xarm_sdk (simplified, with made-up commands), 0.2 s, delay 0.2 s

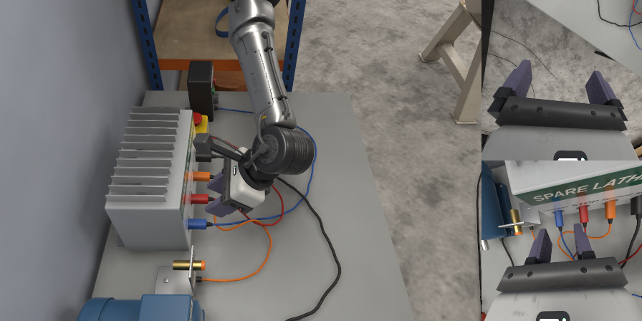R 264 -549 1017, -1 -62 -79, -100 1 0, 40. L 479 -55 1308, 11 -30 -95, -95 -32 -1, 94. Camera 623 -511 1569, -63 1 -78, 0 100 1
right.set_servo_cartesian([264.2, -548.6, 1017.1, 179.8, -38.2, -90.2])
right.set_gripper_position(363)
left.set_servo_cartesian([478.9, -54.6, 1307.9, -179.3, -19.0, -71.6])
left.set_gripper_position(850)

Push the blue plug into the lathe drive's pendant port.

right.set_servo_cartesian([237.4, -501.0, 1081.1, 180.1, -38.9, -90.2])
right.set_gripper_position(514)
left.set_servo_cartesian([478.7, -54.5, 1307.9, -179.3, -18.9, -71.5])
